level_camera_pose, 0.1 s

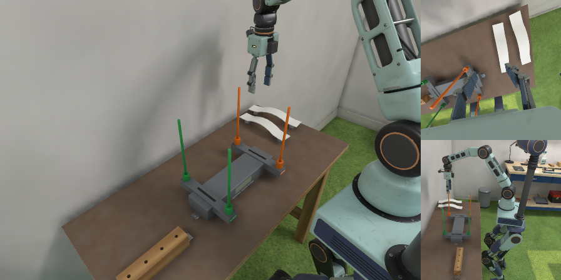R 169 450 906, 0 100 -1, 74 1 67, 78. Base. Camera 704, -2 62 79, 100 4 0
R542613476500600499574501567078 B500500500

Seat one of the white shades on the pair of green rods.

R545625480500600499575500567078
